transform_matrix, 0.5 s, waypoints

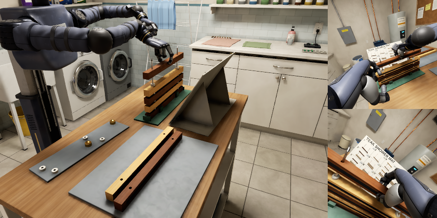R 603 76 231, 26 -8 -96, 92 -28 27, 23, tips 15 28 124, 24 66 125, 6 66 124, -9 40 59, -20 38 54. L 468 299 302, 5 -52 -85, -91 33 -26, 18, tips 16 -23 106, 17 -71 108, 7 -43 74, -10 -40 66, -21 -40 59. Base. Camera 785 -1032 550, -15 88 -46, 99 17 -1
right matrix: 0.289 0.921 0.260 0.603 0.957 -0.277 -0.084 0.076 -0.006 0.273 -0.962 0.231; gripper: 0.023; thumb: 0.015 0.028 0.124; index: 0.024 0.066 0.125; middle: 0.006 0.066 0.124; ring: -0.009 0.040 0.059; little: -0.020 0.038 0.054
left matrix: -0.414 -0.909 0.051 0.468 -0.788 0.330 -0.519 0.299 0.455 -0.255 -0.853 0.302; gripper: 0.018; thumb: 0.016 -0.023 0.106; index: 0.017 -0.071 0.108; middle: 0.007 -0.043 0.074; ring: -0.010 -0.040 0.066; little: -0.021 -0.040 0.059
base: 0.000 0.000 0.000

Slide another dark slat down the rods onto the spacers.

right matrix: 0.290 0.921 0.260 0.603 0.957 -0.278 -0.084 0.075 -0.005 0.273 -0.962 0.193; gripper: 0.008; thumb: 0.019 0.064 0.108; index: 0.021 0.047 0.118; middle: 0.006 0.049 0.117; ring: -0.010 0.040 0.059; little: -0.019 0.038 0.055
left matrix: -0.414 -0.909 0.052 0.468 -0.788 0.330 -0.519 0.299 0.455 -0.256 -0.853 0.303; gripper: 0.019; thumb: 0.017 -0.023 0.106; index: 0.017 -0.071 0.107; middle: 0.007 -0.043 0.073
